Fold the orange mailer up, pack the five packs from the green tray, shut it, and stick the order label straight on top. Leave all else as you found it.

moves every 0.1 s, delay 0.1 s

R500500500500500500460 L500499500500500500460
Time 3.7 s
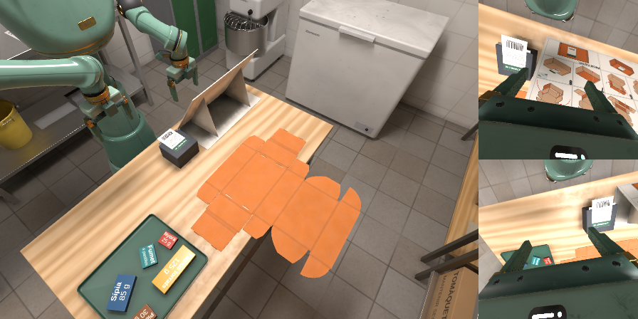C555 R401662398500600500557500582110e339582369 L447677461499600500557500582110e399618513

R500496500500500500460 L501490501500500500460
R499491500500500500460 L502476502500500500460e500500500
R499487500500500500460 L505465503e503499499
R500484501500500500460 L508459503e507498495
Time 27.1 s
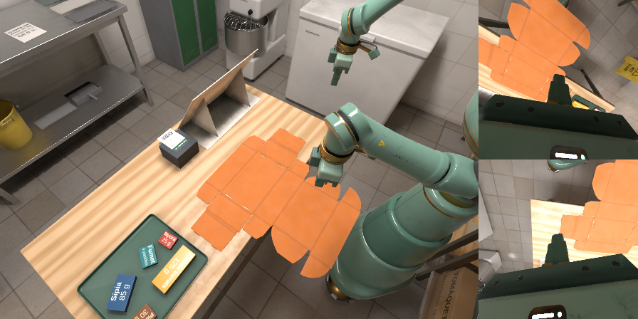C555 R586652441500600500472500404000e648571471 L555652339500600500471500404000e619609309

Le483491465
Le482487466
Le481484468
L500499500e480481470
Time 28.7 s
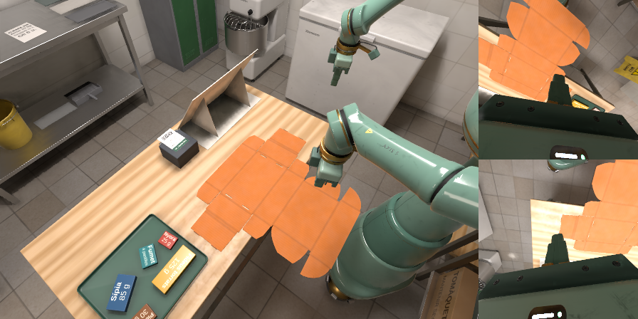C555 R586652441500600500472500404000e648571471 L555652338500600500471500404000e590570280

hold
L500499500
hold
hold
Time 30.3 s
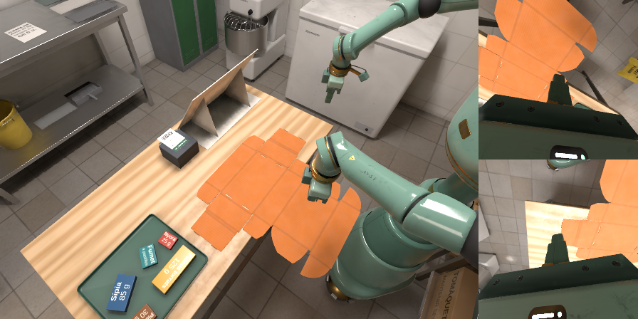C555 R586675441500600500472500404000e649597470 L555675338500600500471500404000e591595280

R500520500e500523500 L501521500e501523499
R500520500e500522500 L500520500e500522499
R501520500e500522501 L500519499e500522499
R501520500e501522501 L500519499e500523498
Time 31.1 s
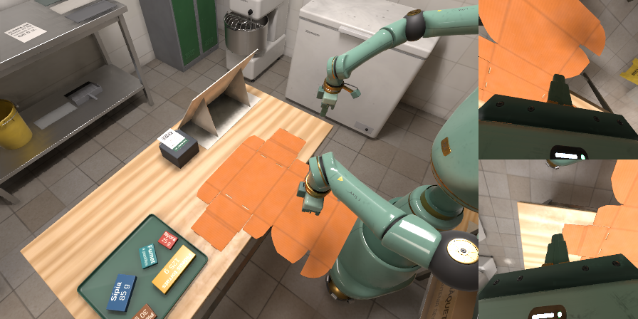C555 R586692441500600500472500404000e650617470 L555692338500600500471500404000e591615279

R501512500e501519503 L500512500e499519497
R500506500e501511501 L500506500e500511498
Le501504500
hold
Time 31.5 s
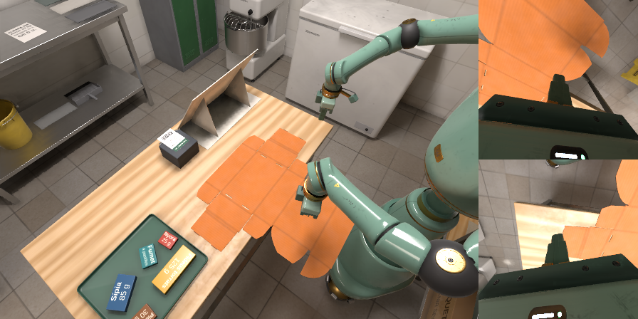C555 R586696441500600500472500404000e650622471 L555695338500600500471500404000e591620279

hold
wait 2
R501499500
L501499500
Re500502501 Le499501498
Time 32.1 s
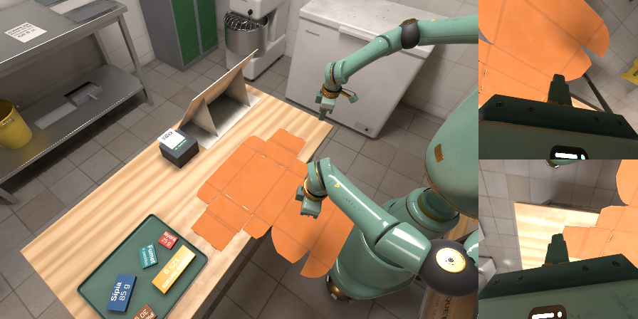C555 R586696441500600500472500404000e650622471 L555696338500600500471500404000e591620279

hold
Re500504502 Le499504498
Re499504503 Le498504497
Re499505503 Le498505497
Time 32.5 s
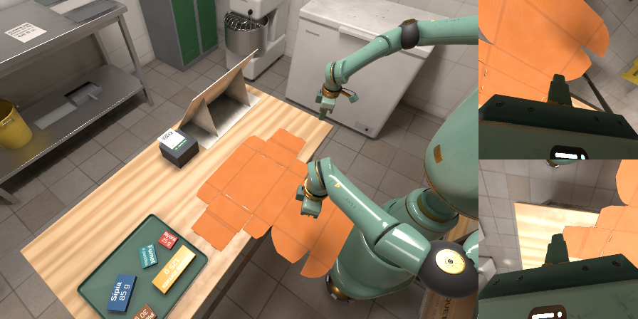C555 R586696441500600500472500404000e650623472 L555696338500600500471500404000e591622278

R500499500e499505503 Le498505497
Re499505504 Le498505497
Re499506504 Le497506496
Re499507504 L500499500e497507496
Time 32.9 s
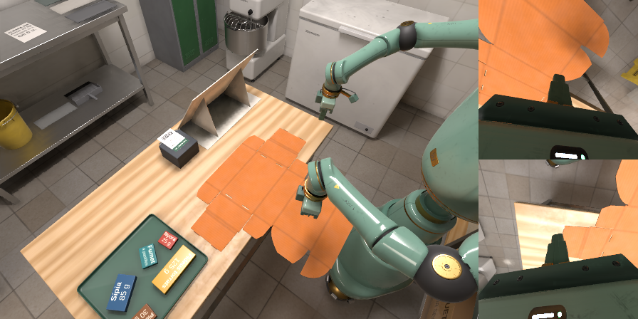C555 R586695441500600500471500404000e650626474 L555695338500600500471500404000e590624276

Re499508505 Le497508496
Re499508505 Le496508496
Re498509505 Le496508496
Re498509505 L501499500e496509496
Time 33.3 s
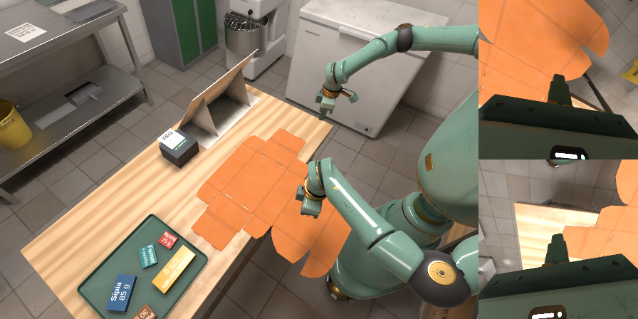C555 R586696441500600500471500404000e649629476 L555695338500600500471500404000e588627275

R500499500e498509506 Le496509496
Re498509506 Le495509496
Re497510506 L501500500500499500500e495510496
Re497510506 Le495510496
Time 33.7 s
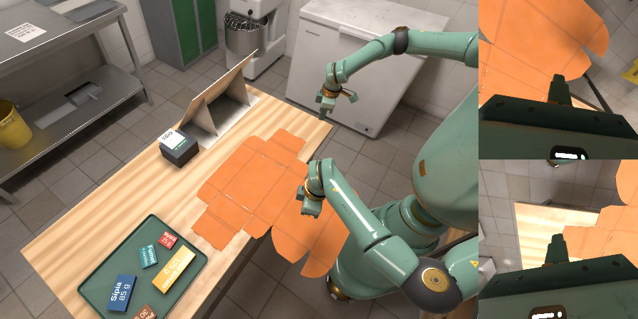C555 R586695441500600500471500404000e648634479 L555695338500600500471500404000e586632273

Re497510506 L500499500500500500500e495510497
R501499500e497510505 Le495510497
Re497510505 L501500500e495510497
Re496509505 Le495509497
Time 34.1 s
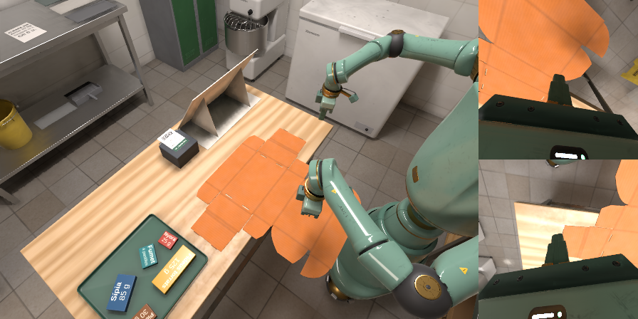C555 R586695441500600500472500404000e647638481 L555695338500600500472500404000e584636271

Re496509505 Le494509498
Re496509505 Le494509498
Re496509505 Le494509498
Re495510505 L501499500e494510498
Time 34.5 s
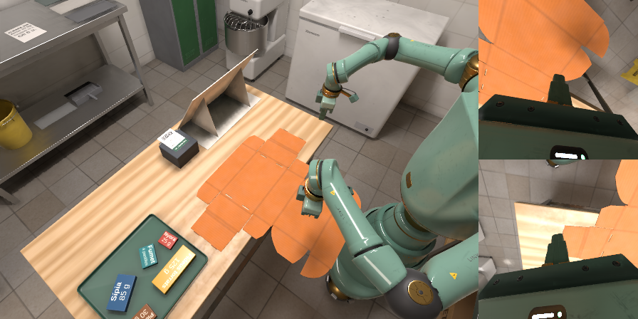C555 R586695441500600500471500404000e646642484 L555695338500600500472500404000e581640270

Re495510505 Le494510498
Re495509505 Le494510499
R501500499e495509504 Le494509499
Re495509504 Le494509499
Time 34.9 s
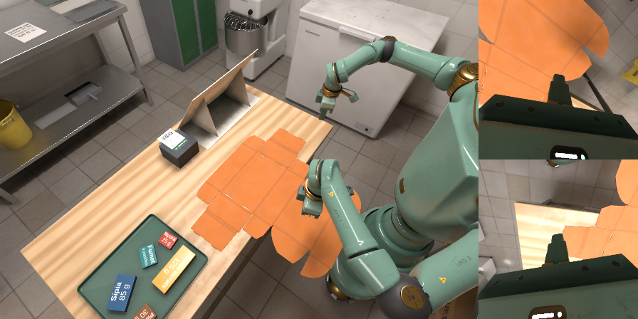C555 R586695441500600500471500404000e644646486 L555695338500600500472500404000e579644269

Re495509504 L501500500e494509499
Re495509504 Le494509499
Re495508504 Le494508499
Re495508504 Le494508499
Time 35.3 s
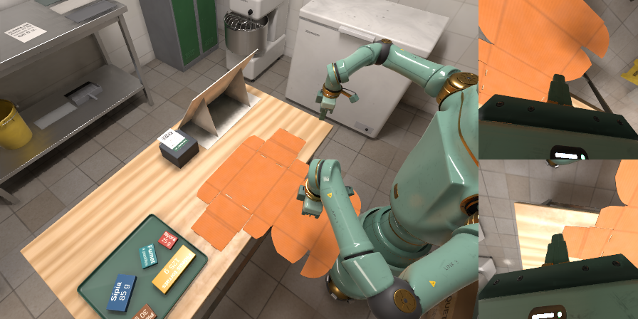C555 R586695441500600500471500404000e642650488 L555695338500600500472500404000e576648269

Re495508504 L501500500e494509500
R500500500e495508503 Le494508500
Re495507503 Le494507500
Re495507503 L501500500e494508500
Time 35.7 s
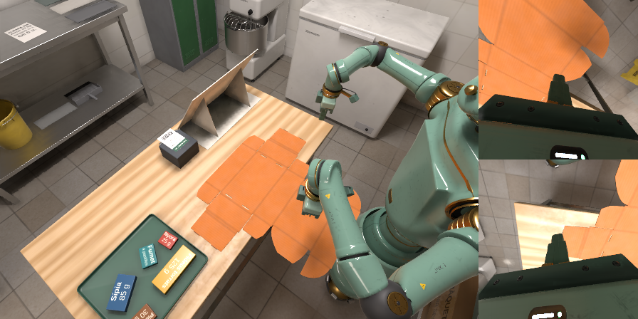C555 R586695441500600500471500404000e639653489 L555695338500600500472500404000e574652269

Re495508503 Le494508500
Re495508503 Le494508500
Re494508503 L501500500e494508500
Re495507502 Le495507500
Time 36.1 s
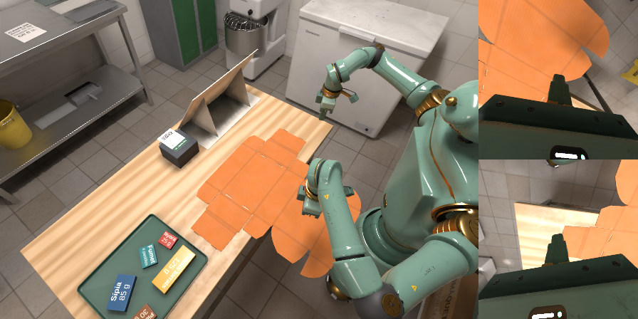C555 R586695441500600500471500404000e637657491 L555695338500600500472500404000e571655269

R501501499e496505501 Le496506500
Re497504501 Le497505500
R501501500e497505501 L501501500e497505500
Re497505501 Le497504500
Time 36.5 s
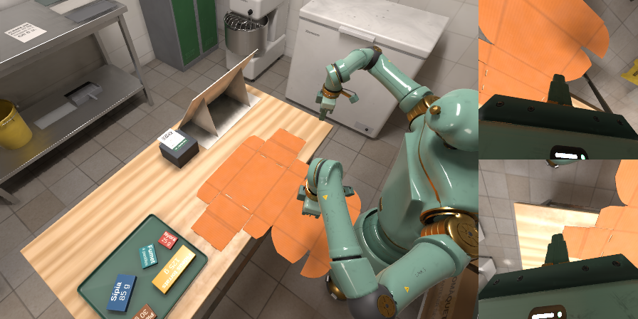C555 R586695441500600500471500404000e636659491 L555695338500600500472500404000e570657269

hold
Re498503501 Le498504500
hold
Re498503500 Le498504500
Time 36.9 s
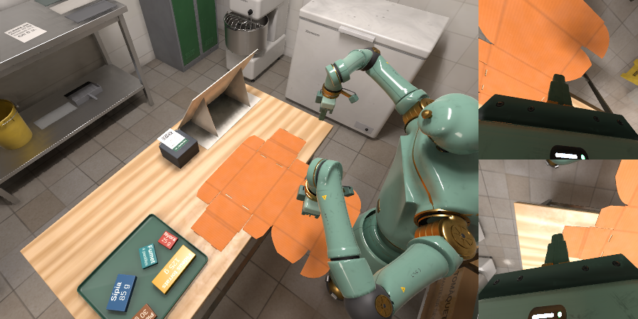C555 R586696441500600500471500404000e635660492 L555695338500600500472500404000e569659269

R500500500 L500500500
Re498502500 Le499502500
hold
hold
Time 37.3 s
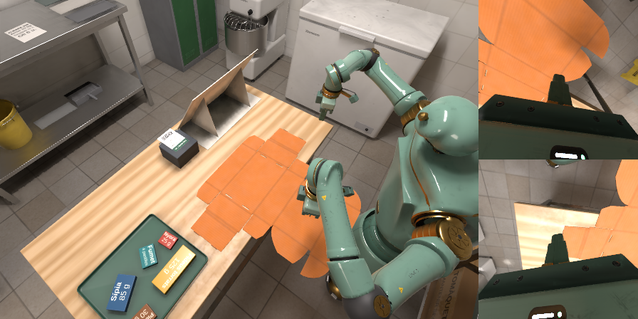C555 R586696441500600500471500404000e635661492 L555696338500600500472500404000e569659269

hold
hold
hold
R496502492500503500500 L484503510502502503500
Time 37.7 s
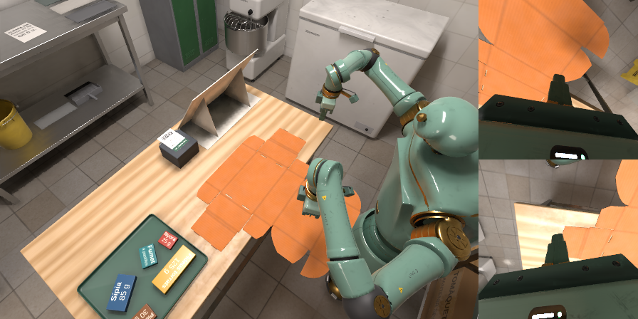C555 R586696441500600500471500404000e635661492 L555696338500600500472500404000e569659269

R492503484500506500500 L467505520503503507500
R489504479500508500500 L457507525503503509500
R489504477500510500500 L453506528504504511500
R488504476500510500500 L451506530505504512500
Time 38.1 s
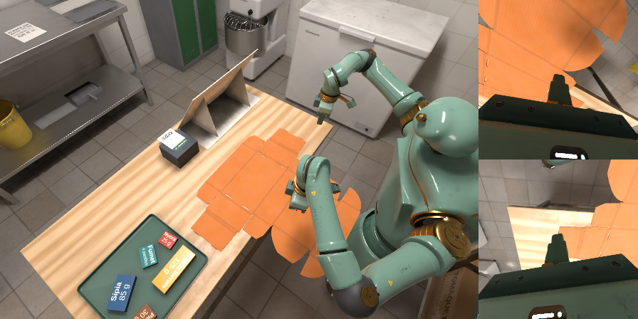C555 R582697434500600500462500407000e627659487 L541698347490599504468501405000e563664279

R489504477500510500500 L450507530505504512500e487525530
R489506479499510501500 L451507529504504512500e489527531
R490508480499509501500 L452508529504504512500
R491513480500509500500 L455515528505504512500
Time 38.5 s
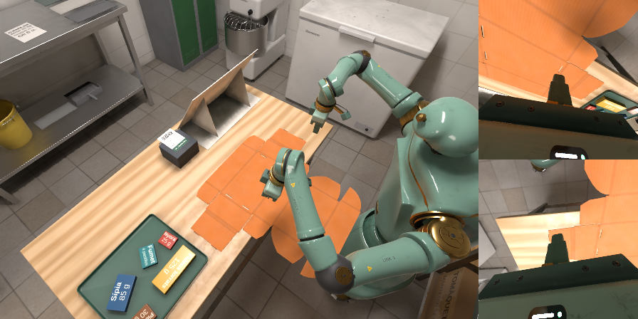C555 R577700424500600500448500414000e620658481 L519701360475596511461501408000e558674293

R491520480500509500500 L459525524505504512500
R491532482500506501500e484522490 L471536517503503509500
R493542487e487532494 L484543510
R496542492e492532497 L493542504
